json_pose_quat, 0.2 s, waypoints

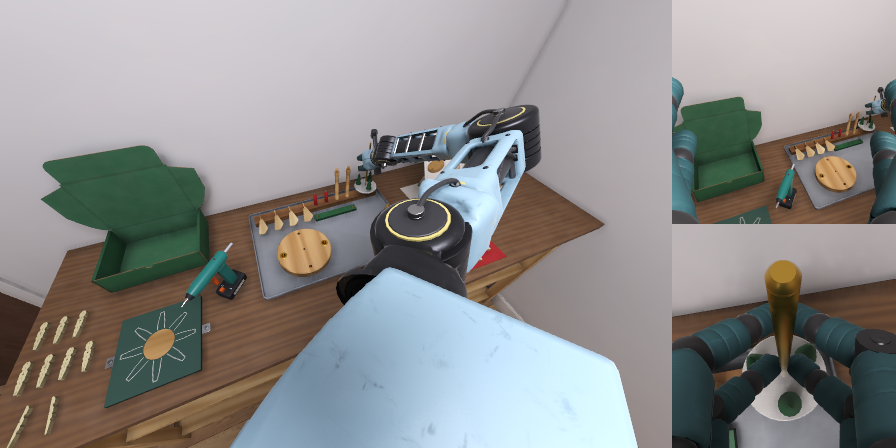R 321 -776 154, 45 -58 -68, -78 -62 1, 0, tips 19 -7 130, 19 6 130, -19 9 131, -19 -9 131. L 349 134 685, 47 -88 -7, -88 -47 -1, 112, tips 19 66 131, 19 -66 131, -19 -66 131, -19 66 131. Base. Head -63 49. Camera 88 -71 654, 30 -58 -76, -89 -46 0
{"right": {"position": [0.321, -0.776, 0.154], "rotation": [0.176, 0.826, -0.397, 0.359], "gripper": 0.000, "thumb": [0.019, -0.007, 0.130], "index": [0.019, 0.006, 0.130], "middle": [-0.019, 0.009, 0.131], "ring": [-0.019, -0.009, 0.131]}, "left": {"position": [0.349, 0.134, 0.685], "rotation": [0.347, 0.627, -0.377, 0.586], "gripper": 0.112, "thumb": [0.019, 0.066, 0.131], "index": [0.019, -0.066, 0.131], "middle": [-0.019, -0.066, 0.131], "ring": [-0.019, 0.066, 0.131]}, "base": [0.000, 0.000, 0.000], "head": [-1.091, 0.858]}

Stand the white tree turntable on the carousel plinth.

{"right": {"position": [0.318, -0.770, 0.170], "rotation": [0.171, 0.831, -0.387, 0.360], "thumb": [0.019, -0.006, 0.129], "index": [0.019, 0.004, 0.129], "middle": [-0.019, 0.004, 0.129], "ring": [-0.019, -0.004, 0.129]}, "left": {"rotation": [0.347, 0.627, -0.377, 0.587]}}
